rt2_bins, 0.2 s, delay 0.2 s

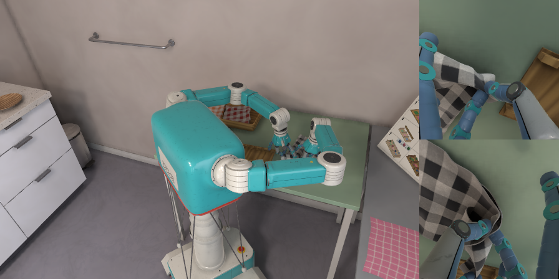R 505 -140 50, -4 16 -99, -99 -16 1, 0, tips 0 -4 122, 76 0 122, 0 6 121, -75 0 122. L 424 -52 56, 8 -7 -99, -95 -30 -5, 0, tips 0 2 121, 75 0 122, 0 -10 121, -75 0 122. Base. Camera -340 -948 1095, 31 72 -62, 88 -46 -9

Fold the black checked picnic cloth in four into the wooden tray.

0 123 125 126 125 127 133 255 128 128 128 128 128 128 128 128 128 128 128 128 124 125 127 129 130 128 255 128 128 128 128 128 128 128 128 128 128 128 128 128 128 128
